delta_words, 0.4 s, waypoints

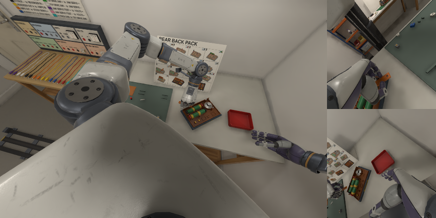R 418 487 128, -83 41 38, 56 61 57, 96, tips 15 -12 123, 21 106 124, 4 106 125, -13 107 122, -28 104 102. L 124 574 357, 0 100 -1, 39 1 92, 5, tips 18 -32 107, 18 -59 108, 7 -45 62, -10 -42 56, -22 -42 51. Base. Head 47 60. Camera 633, 0 87 49, 100 0 0

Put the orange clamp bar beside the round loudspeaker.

R right 0t500500500i500500500r500500500l500500500 L right 115 up 9 away 13 tipaway 1 cw 29 close 5t500494497i501508496m500500500r500501501l500500500 B500500500
